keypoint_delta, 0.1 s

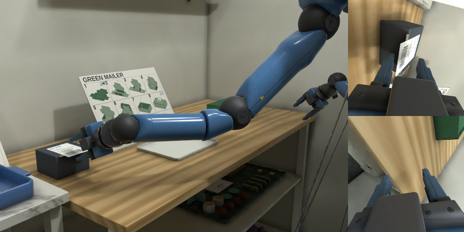R 591 374 1618, -42 70 57, -42 -71 56, 66. L -286 344 1011, -71 43 56, -34 -91 26, 48. Base. Camera 1255, 0 24 97, 100 0 0

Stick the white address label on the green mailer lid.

R500500500 L500500500513537490486465511 B500500500
